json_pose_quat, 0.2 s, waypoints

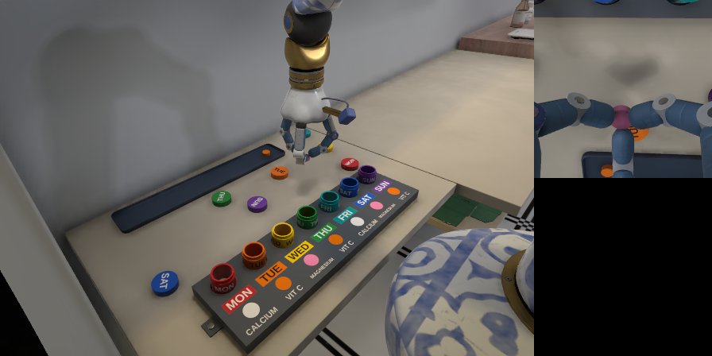R 502 -84 61, 1 0 -100, 50 86 0, 14, tips 0 -16 132, 12 7 132, -13 7 133. Base. Camera 132 347 395, 62 -55 -56, -69 -72 -5
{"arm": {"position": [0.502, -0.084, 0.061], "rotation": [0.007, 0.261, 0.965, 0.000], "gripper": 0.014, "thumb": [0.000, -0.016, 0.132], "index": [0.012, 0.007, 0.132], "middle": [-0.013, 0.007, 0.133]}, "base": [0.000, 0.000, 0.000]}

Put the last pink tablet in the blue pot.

{"arm": {"position": [0.452, -0.091, 0.060], "rotation": [0.003, 0.261, 0.965, -0.001], "gripper": 0.000, "thumb": [0.000, -0.013, 0.131], "index": [0.009, 0.005, 0.130], "middle": [-0.009, 0.005, 0.130]}}
